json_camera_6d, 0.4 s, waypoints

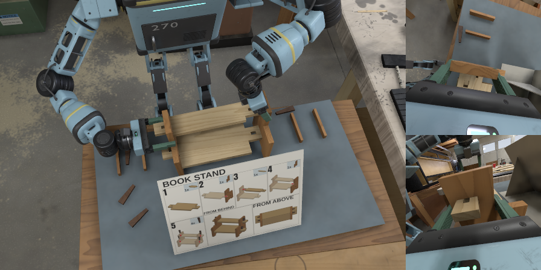R -109 -12 1208, 98 -19 8, 21 86 -47, 85. L 195 -94 1188, 42 34 84, 22 86 -46, 85. Base. Camera 1227, 0 -47 -88
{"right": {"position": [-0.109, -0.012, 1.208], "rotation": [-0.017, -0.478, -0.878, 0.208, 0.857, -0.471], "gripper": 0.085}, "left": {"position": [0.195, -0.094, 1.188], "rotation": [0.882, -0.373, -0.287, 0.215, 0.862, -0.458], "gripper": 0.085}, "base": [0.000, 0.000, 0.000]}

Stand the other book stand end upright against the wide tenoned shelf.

{"right": {"position": [-0.112, -0.007, 1.217], "rotation": [0.006, -0.484, -0.875, 0.208, 0.857, -0.472], "gripper": 0.075}, "left": {"position": [0.175, -0.090, 1.187], "rotation": [0.888, -0.362, -0.285, 0.200, 0.860, -0.470], "gripper": 0.075}, "base": [0.000, 0.000, 0.000]}
